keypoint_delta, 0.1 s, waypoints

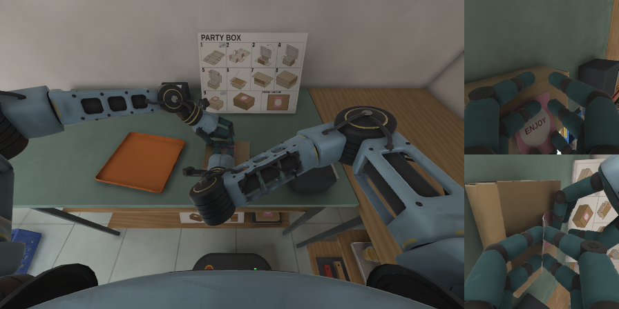R -21 420 288, 6 58 81, 3 -82 58, 0, tips 19 -3 130, 19 7 130, -19 5 131, -19 -5 130. L -15 426 366, 65 76 5, 76 -64 -10, 13, tips 18 15 131, 19 -15 131, -19 -8 128, -19 15 131. Base. Head 0 54. Camera 511, 0 81 58, 100 0 0

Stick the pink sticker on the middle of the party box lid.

R501499500498500500498500500t500516491i500473482m499470478r500525484 L502503501503497498496503499t500500499i500500500m500489504r500501500 B500500500 E500500
